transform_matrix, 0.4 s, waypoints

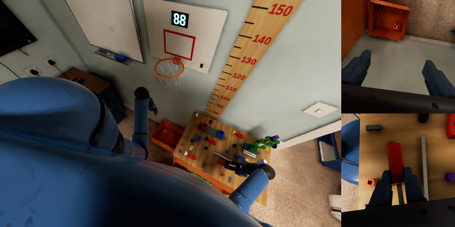R 379 -259 791, -1 56 -83, 99 12 7, 25. L 429 384 960, 17 6 -98, -1 100 6, 94. Base. Camera 91 33 1654, 47 25 -85, 47 -88 0
right matrix: -0.139 0.990 -0.010 0.379 0.820 0.121 0.559 -0.259 0.555 0.069 -0.829 0.791; gripper: 0.025
left matrix: -0.985 -0.008 0.171 0.429 0.002 0.998 0.057 0.384 -0.171 0.056 -0.984 0.960; gripper: 0.094
base: 0.000 0.000 0.000

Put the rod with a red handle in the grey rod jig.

right matrix: -0.413 0.906 0.092 0.407 0.881 0.371 0.294 -0.216 0.233 0.202 -0.951 0.815; gripper: 0.000
